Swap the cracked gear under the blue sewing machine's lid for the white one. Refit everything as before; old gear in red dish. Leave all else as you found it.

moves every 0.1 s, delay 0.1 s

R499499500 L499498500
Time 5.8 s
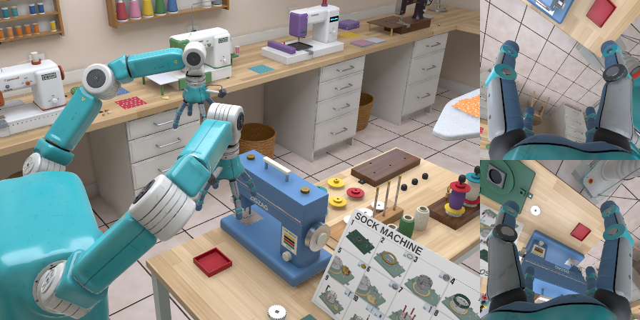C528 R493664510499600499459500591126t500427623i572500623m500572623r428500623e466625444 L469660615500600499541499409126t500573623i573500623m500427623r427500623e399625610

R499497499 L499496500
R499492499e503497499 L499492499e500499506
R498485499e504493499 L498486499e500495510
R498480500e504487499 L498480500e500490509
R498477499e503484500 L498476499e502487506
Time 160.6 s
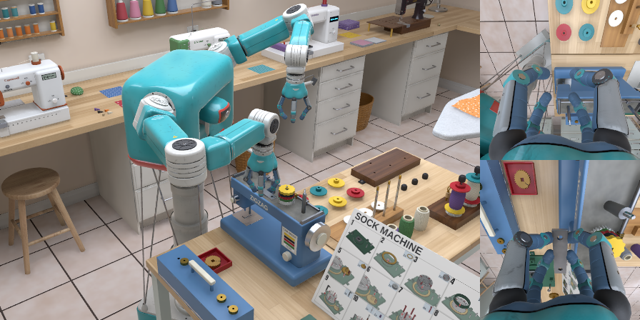C528 R519691567499600500599501486027t500480622i520500622m500520623r481500623e470638511 L548671647500600500599500486041t500527623i528500624m500473623r472500623e556605718

R525490537500500499500
R519498528
R512503519
R505503509
hold
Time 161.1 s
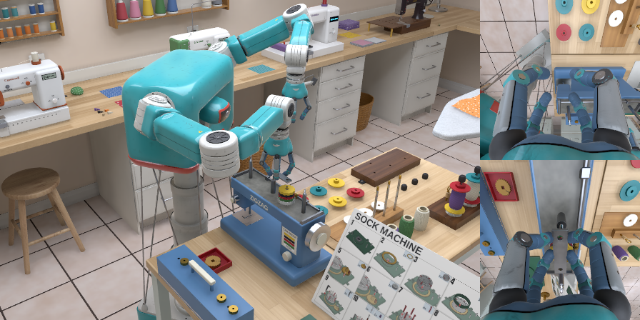C528 R530689583500600500599500486027t500480622i520500622m500520623r481500623e489639522 L548671647500600500599500486041t500527623i528500624m500473623r472500623e556605718

hold
Ri486500494m499485493
Rm499485493
Rm499485493
Rm499485493r516500492
R498498501m499485493
Rm499485493
Rm499485493
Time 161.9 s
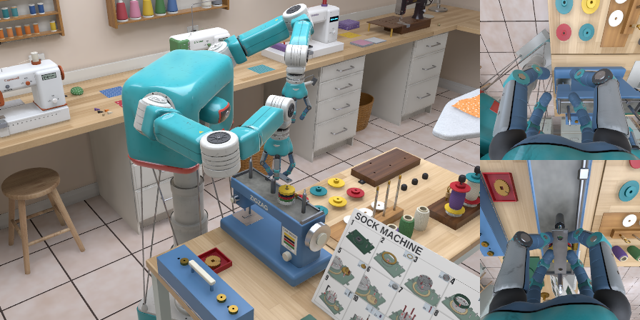C528 R530689583500600500599500486027t500480622i520500622m500520623r481500623e490639523 L548671647500600500599500486041t500527623i528500624m500473623r472500623e556605718

R499499500m498485493
Rm498485493
R499501500m498485493
R499505500500501500500m498485493
R499508500m498485493
R499508500m498485493
R499508500m498485493
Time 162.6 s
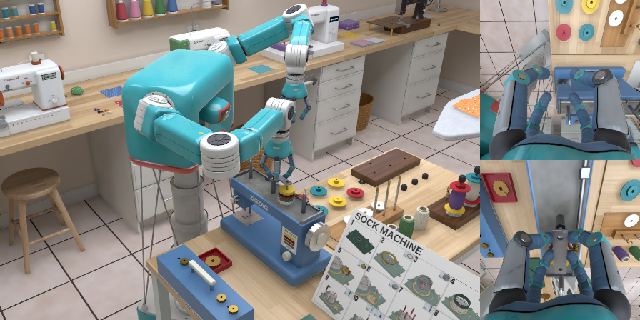C528 R530691583500600500599500485027t500480622i520500622m500520623r481500623e490640522 L548671647500600500599500486041t500527623i528500624m500473623r472500623e556605718

R499509501m498485493
R499506501m498485493
R499502500m498484493
Rm498484493
Rm498485493
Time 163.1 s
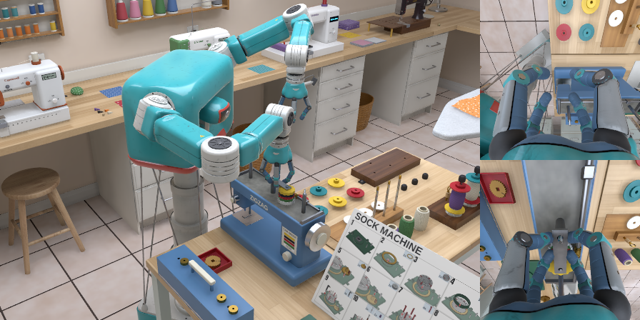C528 R530695583500600500599500486027t500480622i520500622m500520623r481500623e489643522 L548671647500600500599500486041t500527623i528500624m500473623r472500623e556605718

Rm498484493
Rt500505498i493500497m499492497r508500497
Rt500499500i499500500m500499500r501500500
Rt500498500i501500500m500501500r499500500
Rt500498500i502500500m500502500r498500500
Rt500497499i503500499m500503499r497500499
Rt500495500i506500500m500505500r493500500
Rt500494500i506500500m500506499r492500499
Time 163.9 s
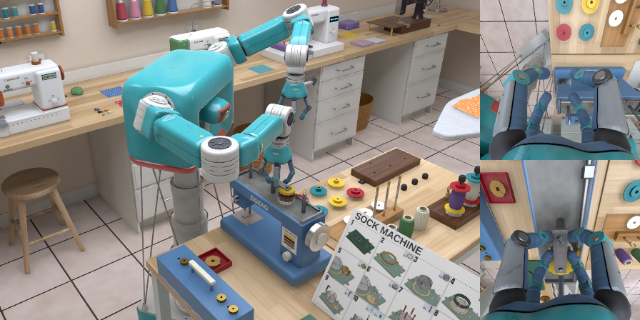C528 R530695583500600500599500486033t500477623i523500623m500523623r478500623e489643522 L548671647500600500599500486041t500527623i528500624m500473623r472500623e556605718

Rt500496501i504500501m500504500r495500500
Rr498500500
hold
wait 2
R499495500
R499489500
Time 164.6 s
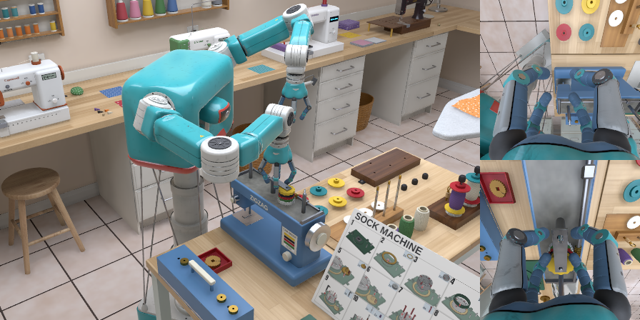C528 R530695583500600500599500486044t500471623i529500623m500528623r471500623e489643522 L548671647500600500599500486041t500527623i528500624m500473623r472500623e556605718

R498482496500503500500
R495478487500510500500
R490481472500516500500
R485492456500520500500e462490475
R481506447500522500500e453495473
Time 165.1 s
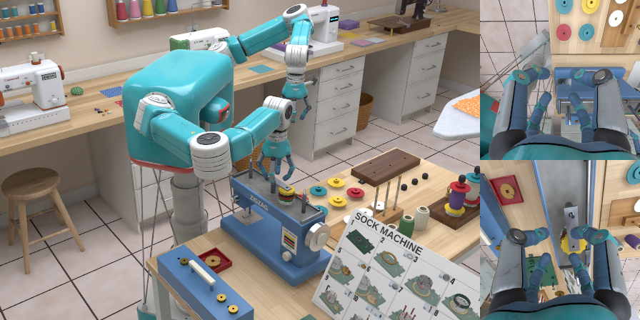C528 R528687576500600500596500472044t500471623i529500623m500528623r471500623e484638518 L548671647500600500599500486041t500527623i528500624m500473623r472500623e556605718

R480519446500524500500e449501475
R480528449500526500500e451504480
R480533451500527500500e455506485
R481533451500528500500e458502489
R480534451500529500500
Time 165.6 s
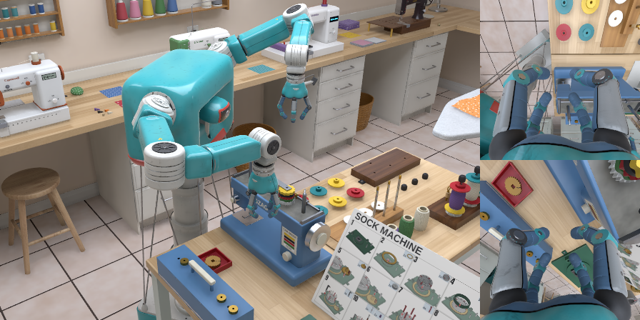C528 R516700545500600500569500428044t500471623i529500623m500528623r471500623e458638507 L548670647500600500599500486041t500527623i528500624m500473623r472500623e556605718

R480533450500529500500
R481532450499528500500
R481532451499527500500
R481533450500526499500
R481532451500524499500
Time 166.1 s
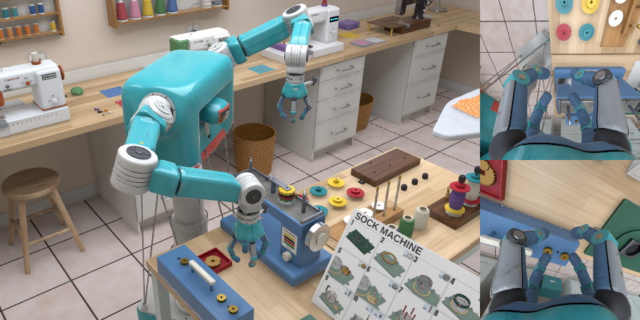C528 R506719518499600500522500402044t500471623i529500623m500528623r471500623e441639505 L548670647500600500599500486041t500527623i528500624m500473623r472500623e556605718

R481531453500522500500
R484526460499518500500
R488519471499512500500
R492511483500507500500
hold
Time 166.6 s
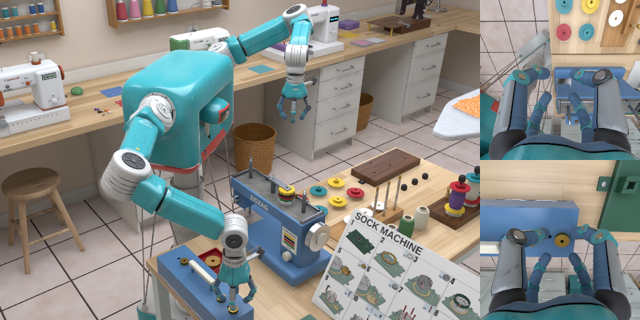C528 R497734497499600500489500401044t500472623i529500623m500528623r471500623e435643504 L548671647500600500599500486041t500527623i528500624m500473623r472500623e556605718

hold
R500499501
hold
R499502500
R499509500
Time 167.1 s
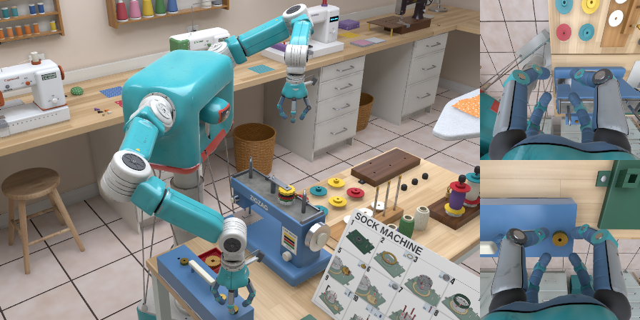C528 R497735496500600500488500401044t500471623i529500623m500528623r471500623e435644504 L548671647500600500599500486041t500527623i528500624m500473623r472500623e556605718

R499513500
R500511500
R500506499499500499500
hold
R499499501
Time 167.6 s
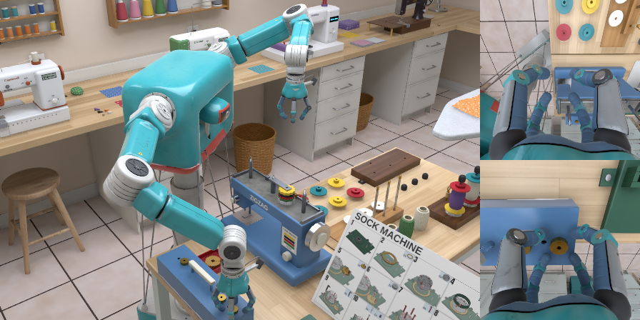C528 R497740496500600500488500401044t500471623i529500623m500528623r471500623e437647504 L548671647500600500599500486041t500527623i528500624m500473623r472500623e556605718

hold
hold
Rt500505500i494500500m500496500r505500500
hold
Rt500505500i494500500m500496500
Rt500505500i494500500m500496500r505500500
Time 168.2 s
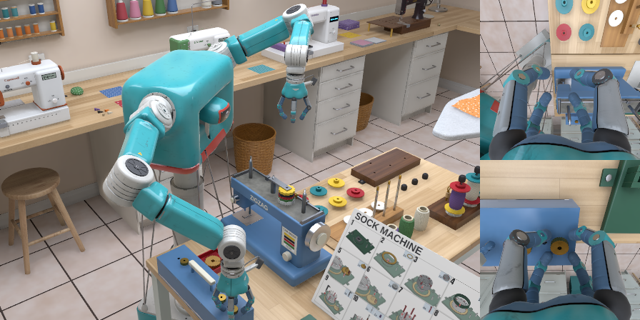C528 R497740496500600500488500401036t500476623i524500623m500526623r475500623e436647504 L548671647500600500599500486041t500527623i528500624m500473623r472500623e556605718

Rt500505500i494500500m500496500r505500500
Rt500505500i494500500m500496500r505500500
Rt500505500i494500500m500496500r505500500
Rt500505500i494500499m500496500r505500500
Rt500501500i499500499m500496500r501500500
Ri499500499m500495500r500500499
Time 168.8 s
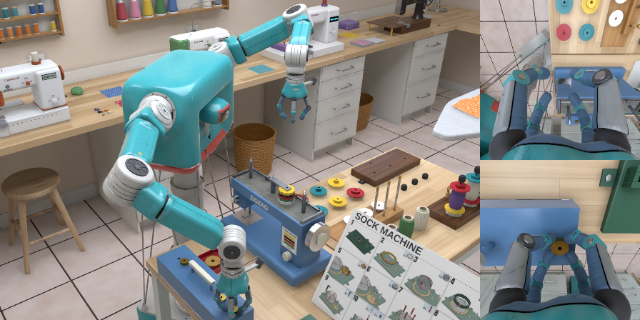C528 R497740496500600500488500401024t500483624i517500624m500520623r481500624e436647504 L548671647500600500599500486041t500527623i528500624m500473623r472500623e556605718

Rt500505498i492500497m500495498r507500497
Rt500511495i484500493m500489495r514500494
Rt500516492i478500489m500483490r521500490
Ri479500488m500482490r521500489
R499497500
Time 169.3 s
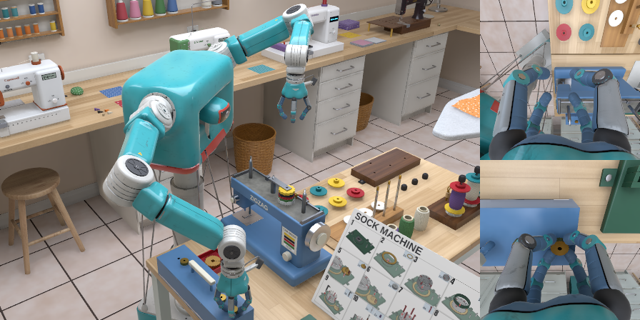C528 R497740496500600500488500401020t500484623i515500623m500517623r482500623e436647504 L548671647500600500599500486041t500527623i528500624m500473623r472500623e556605718

R499494500
R502487507500494500500
R507477518500483500500
R513468529500474500500
R517461539500471500500
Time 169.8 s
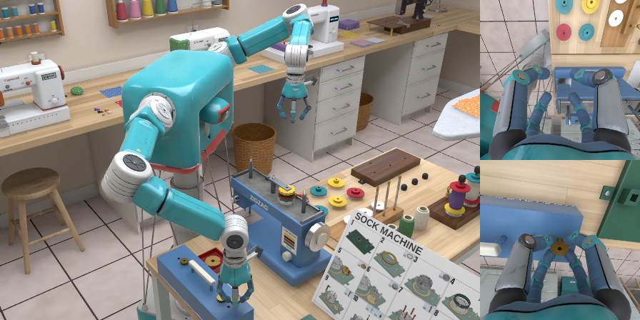C528 R499733501500600500505500400020t500484623i515500623m500517622r482500623e436644504 L548671647500600500599500486041t500527623i528500624m500473623r472500623e556605718

R518460546500467501500e509487500
R517462549500462501500e516490501
R516466551500457500500
R515469552500454500500
R516468552500454500500
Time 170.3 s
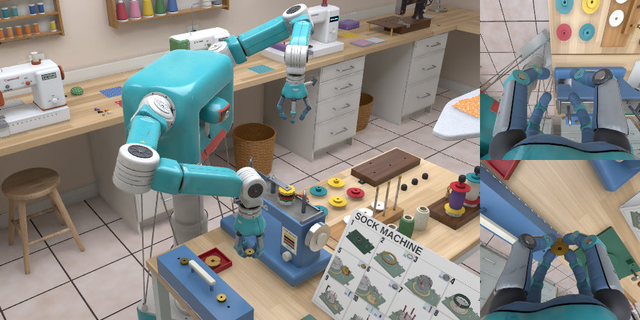C528 R509714527500600500569499428020t500484623i515500623m500517622r482500623e442639505 L548671647500600500599500486041t500527623i528500624m500473623r472500623e556605718

R516468553500454501500
R517467553500454501500
R517467553500454500500
R516468554500455500500i479499489r520499490e546494515
R516469555500458500500i479499489r520499490
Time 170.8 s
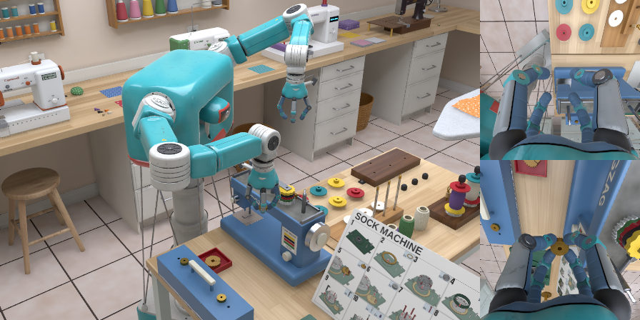C528 R518698552500600500600500499020t500484623i515500623m500517622r482500623e461639508 L548671647500600500599500486041t500527623i528500624m500473623r472500623e556605718

R515473555500462500500i479499489r520499490
R515481554500467500500i479499488r520499490
R512491547500474500500i479499488r520499490
R507500535500483500500i479499488r520499490
R503503520500491500500i479499488r520499490
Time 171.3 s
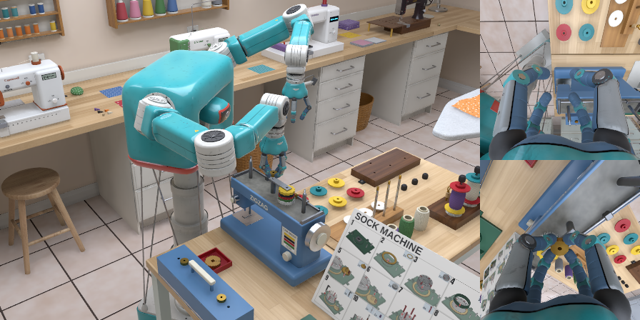C528 R527687583500600499576500565020t500484623i515500624m500517622r482500623e487637520 L548671647500600500599500486041t500527623i528500624m500473623r472500623e556606718

R501501508i479498488r520498489
Ri479498488r520498489
Ri479498488r520498490
Ri479498488r520498490
R498501500i479498488r520498490
R498505499501500500500i479498488r520498490
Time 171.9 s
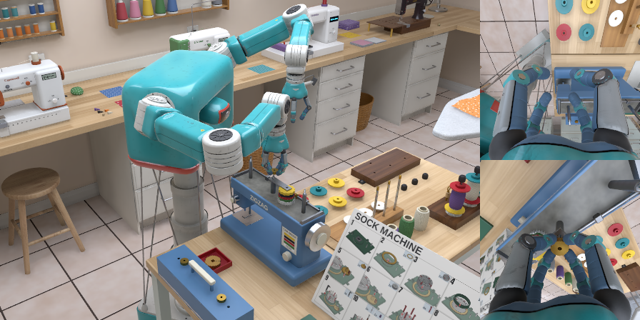C528 R528688586500600500573500568020t500484623i515500624m500517622r482500623e491638524 L548671647500600500599500486041t500527623i528500624m500473623r472500623e556606718

R498507499i479498488r520498490
R499507500i479498488r520498490
R499506501500509500500i479498488r520498490
R499502500500525500500i479498488r520498490
R500500500500539500500i479498488r520498490
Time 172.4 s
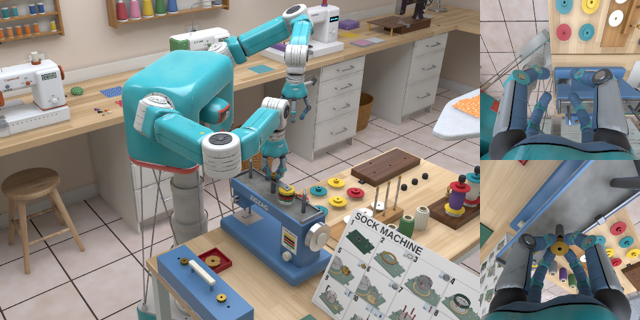C528 R527692586500600500580500560020t500484623i515500623m500517622r482500623e491640523 L548671647500600500599500486041t500527623i528500624m500473623r472500623e556606718

R500501500500549500500i479498488r520498489
R500500500500554500500i479498488r520498489
R500500500500555500500i479498488r520498489e501497501
R500500499501555500500i479498488r520498490
R500500499501556500500i479498488r520498490
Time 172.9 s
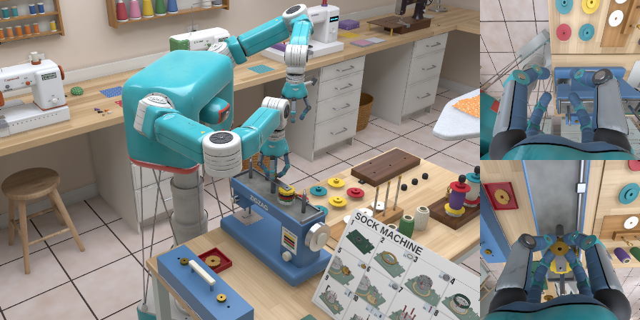C528 R527692586500600500596500472020t500484623i515500623m500517622r482500623e491640524 L548671647500600500599500486041t500527623i528500624m500473623r472500623e556606718

R500500499500556500500i479498488r519498490
R499500499500556500500i479498488r520498490
R499500499500556500500i479497488r520497490
R499500499500556500500i479497488r519497490
R499500499500555500500i479497488r519497490
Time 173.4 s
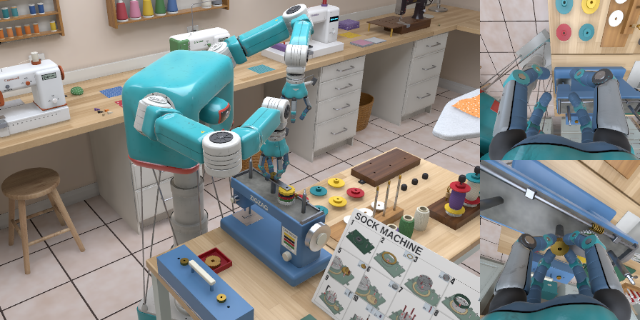C528 R528692586500600500534500406020t500484623i515500623m500517622r482500623e491640524 L548671647500600500599500486041t500527623i528500624m500473623r472500623e556606718

R499500499501555500500i479497488r519497490e499497499
R499500499501556500500i479497488r520497490
R498500499500556500500i479497488r520497490
R498500499500555501500i479497488r519497490
R498500500500555501500i479497488r519497490
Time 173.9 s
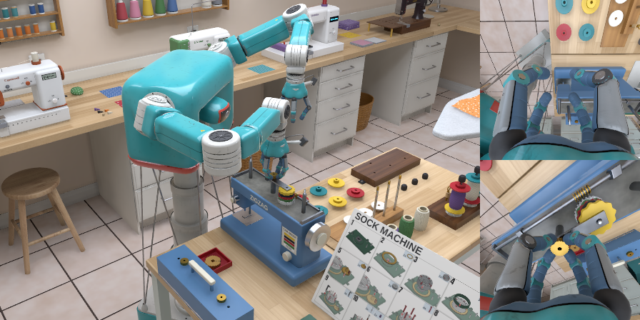C528 R528692586500600500429500430020t500484623i515500623m500517622r482500623e491639523 L548671647500600500599500486041t500527623i528500624m500473623r472500623e556605718

R498500500500555500500i479497488r520497490
R498500500500555500500i479497488r520497490
R498500500501555500500i479497488r519497490
R498500500501555500500i479497488r520497490
R498500500500555500500i479497488r520497490e500498500
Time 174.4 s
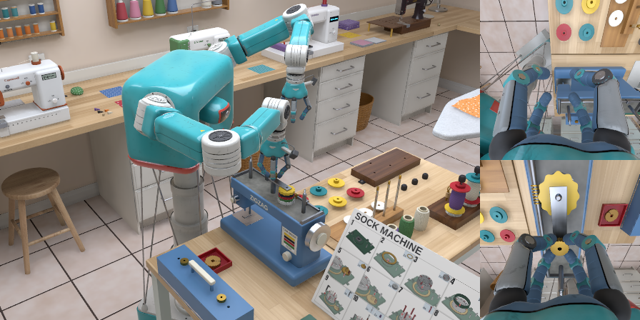C528 R528692586500600500403500526020t500484623i515500623m500517622r482500623e490639523 L548671647500600500599500486041t500527623i528500624m500473623r472500623e556605718

R499500501500555500500i480497488r520497490
R499500501501555500500t500515492i480497489r520497490
R499500501501555500500i479497488r520497490
R499500501501555501500i479497488r520497490e499497499
R499500501500554501500i479497488r520497490
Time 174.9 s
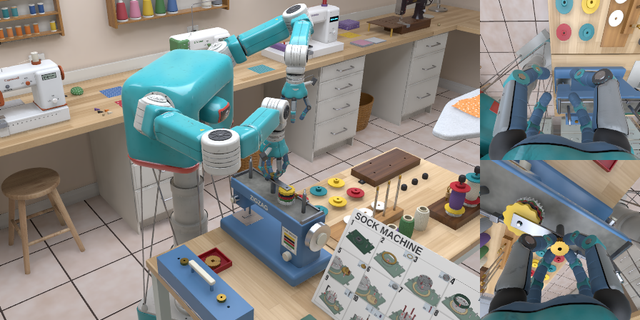C528 R527692586500600500473500596020t500484623i515500623m500517622r482500623e490638523 L548671647500600500599500486041t500527623i528500624m500473623r472500623e556605718

R499500501500543500500i479497488r520497489
R499500500500521500500i479497489r520497490
Ri479497488r520497490
Ri479497488r520497490
Ri479497488r520497489
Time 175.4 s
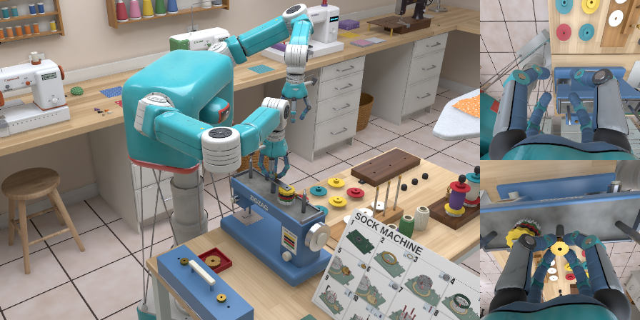C528 R527692586500600500522500598020t500485623i515500623m500517622r482500623e490637523 L548671647500600500599500486041t500527623i528500624m500473623r472500623e556605718

Rt500507497i489498495m500491496r510498496
R500500500500498500500t500499500i499500500m500499500r501500500
R499500500500491500500t500498500i501500500m500501500r499500500
R499500500500482500500t500498500i502500500m500503500r497500500
R499500500500469500500t500497500i503500500m500504500r497500500
R500499500500454500500t500495500i507500500m500505500r495500500
R500498501500446499500i506500499
